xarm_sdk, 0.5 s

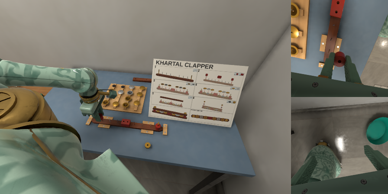R 47 -493 764, -1 0 -100, -72 -69 1, 110. L 229 444 921, 1 1 -100, -82 -57 -1, 23. Base. Head 43 46. Camera 116 55 1402, 51 48 -72, 68 -73 0
right.set_servo_cartesian([47.2, -492.7, 764.4, 179.7, 0.4, -46.2])
right.set_gripper_position(850)
left.set_servo_cartesian([229.3, 444.4, 920.9, -179.3, -0.1, -55.4])
left.set_gripper_position(180)
base.move(0.0, 0.0, 0.0)
head.move(43.1, 45.7)

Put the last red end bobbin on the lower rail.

right.set_servo_cartesian([47.1, -492.6, 764.3, 179.7, 0.5, -46.2])
left.set_servo_cartesian([221.6, 508.6, 928.0, -179.4, 0.0, -55.4])
left.set_gripper_position(0)
base.move(-0.1, 0.0, 0.0)
head.move(43.0, 45.7)
